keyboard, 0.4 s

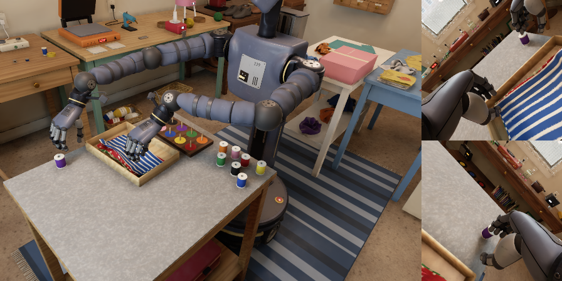R -447 673 853, -4 100 -7, -45 -8 -89, 48, tips 15 16 124, 21 78 125, 4 79 126, -13 79 122, -28 81 109. L -204 663 801, -12 99 -9, 77 14 62, 23, tips 15 -28 124, 21 -66 125, 4 -66 125, -13 -66 121, -27 -68 109. Base. Camera 1525, 4 59 81, 100 -7 0

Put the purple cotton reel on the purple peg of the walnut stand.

R> a8 r2 s10 k5 e3 j3 x1
